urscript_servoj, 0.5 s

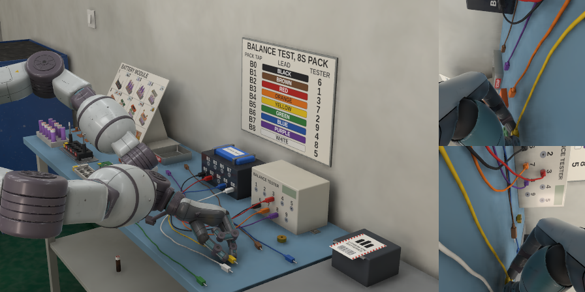R joints -40 106 59 111 20 -77 42, 739 -610 22, 2 -80 -60, 100 -4 8, 0, tips 19 46 153, 24 72 155, 8 54 84. L joints 139 -6 -121 80 75 -115 84, 742 -48 22, -26 74 -61, -92 -39 -8, 0, tips 20 -47 151, 24 -73 154, 9 -55 79. Torso joints 274. Base. Camera -26 -1702 763, 53 78 -32, 83 -56 0
servoj([-0.6993, 1.8467, 1.0344, 1.9454, 0.3472, -1.3482, 0.7389]) # right
rq_move(255) # right
set_thumb([0.019, 0.046, 0.153]) # right
set_index([0.024, 0.072, 0.155]) # right
set_middle([0.008, 0.054, 0.084]) # right
servoj([2.4275, -0.1062, -2.1141, 1.3896, 1.3139, -2.0157, 1.4707]) # left
rq_move(255) # left
set_thumb([0.020, -0.047, 0.151]) # left
set_index([0.024, -0.073, 0.154]) # left
set_middle([0.009, -0.055, 0.079]) # left
set_torso([0.274])
set_base([0.000, 0.000, 0.0000])

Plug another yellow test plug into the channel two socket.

servoj([-0.6338, 1.7741, 1.0447, 2.0010, 0.3520, -1.1259, 0.5519]) # right
set_thumb([0.023, 0.058, 0.149]) # right
set_index([0.027, 0.058, 0.150]) # right
set_middle([0.008, 0.055, 0.078]) # right
servoj([2.4334, -0.0578, -2.0217, 1.5238, 1.0649, -1.9386, 1.2823]) # left
rq_move(254) # left
set_thumb([0.023, -0.054, 0.149]) # left
set_index([0.025, -0.065, 0.151]) # left
set_middle([0.009, -0.056, 0.078]) # left
set_torso([0.275])
set_base([0.000, 0.000, 0.0003])
